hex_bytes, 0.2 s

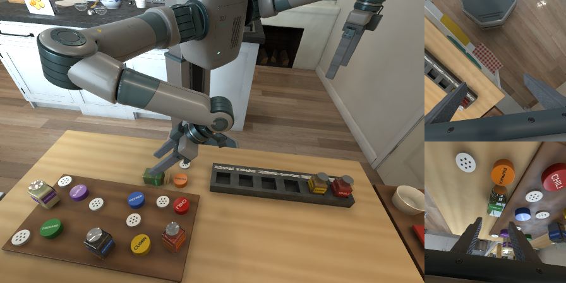R -143 496 428, -68 73 0, 0 0 -100, 59. L 424 275 669, 0 100 0, 65 0 76, 128. Base. Camera 593, 4 68 73, 100 -5 0

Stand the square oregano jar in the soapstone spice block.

9117F691B81F7E1840897800800800800800800000800800800
